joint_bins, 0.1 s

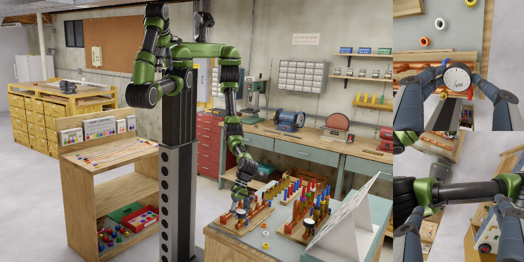R joints 69 80 130 1 110 -1, 144 -381 1642, 0 1 -100, 39 -92 0, 126, tips 0 -75 146, 12 74 147, -12 74 147. L joints -44 29 57 25 -69 120, 477 -199 977, 3 18 -98, -15 -97 -18, 44, tips 0 31 145, 12 -30 146, -12 -30 146. Torso joints 839. Base. Camera 1121 -1327 1733, -61 74 -27, 76 64 3

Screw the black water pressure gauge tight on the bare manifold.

128 128 128 128 128 128 255 128 128 128 128 128 128 128 128 128 128 133 119 130 110 88 59 128 128 128 128 128 128 128 128 128 128 128 128 128
